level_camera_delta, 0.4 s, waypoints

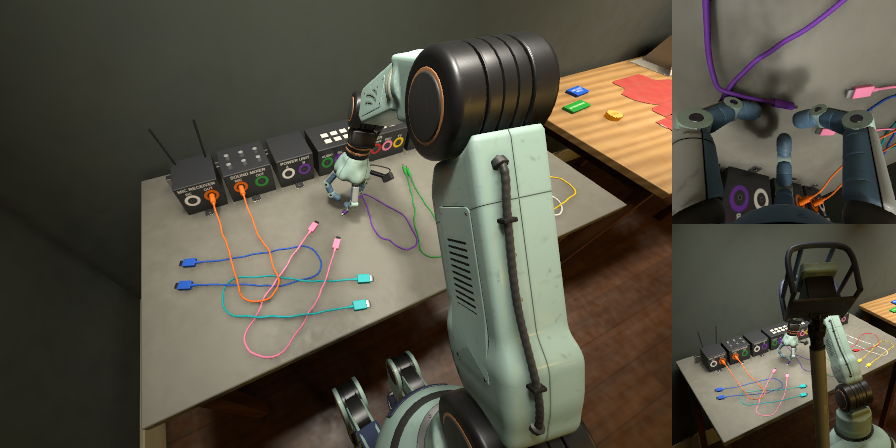R 23 555 504, -18 97 -16, -71 -24 -66, 34, tips 0 -36 137, 17 10 133, -16 10 133. Base. Camera 589, 0 79 61, 100 0 0

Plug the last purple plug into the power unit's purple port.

R495482505500497500489t500516496i500500500m500501500 B500500500
